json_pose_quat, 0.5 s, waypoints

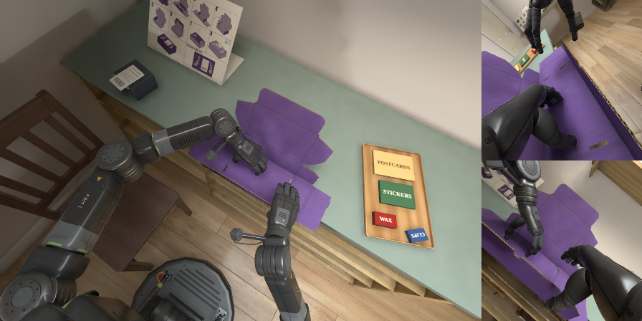R 548 -92 889, 42 10 -90, 88 21 43, 88, tips 15 -5 124, 21 98 125, 4 98 125, -13 99 122, -28 99 105. L 625 59 816, 1 -1 -100, -9 100 -1, 76, tips 15 -1 124, 21 -92 125, 4 -93 125, -12 -94 121, -28 -95 107. Base. Camera 319 -62 1602, 37 18 -91, 54 -84 5
{"right": {"position": [0.548, -0.092, 0.889], "rotation": [0.134, 0.606, 0.765, 0.174], "gripper": 0.088, "thumb": [0.015, -0.005, 0.124], "index": [0.021, 0.098, 0.125], "middle": [0.004, 0.098, 0.125], "ring": [-0.013, 0.099, 0.122], "little": [-0.028, 0.099, 0.105]}, "left": {"position": [0.625, 0.059, 0.816], "rotation": [0.002, -0.044, 0.999, -0.004], "gripper": 0.076, "thumb": [0.015, -0.001, 0.124], "index": [0.021, -0.092, 0.125], "middle": [0.004, -0.093, 0.125], "ring": [-0.012, -0.094, 0.121], "little": [-0.028, -0.095, 0.107]}, "base": [0.000, 0.000, 0.000]}

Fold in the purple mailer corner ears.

{"right": {"position": [0.600, -0.193, 0.893], "rotation": [0.031, 0.642, 0.758, 0.108], "gripper": 0.089, "little": [-0.027, 0.099, 0.106]}, "left": {"position": [0.623, 0.061, 0.803], "rotation": [-0.002, -0.043, 0.999, 0.004], "thumb": [0.015, -0.002, 0.124], "index": [0.021, -0.093, 0.125], "middle": [0.004, -0.093, 0.126], "ring": [-0.013, -0.094, 0.121]}}
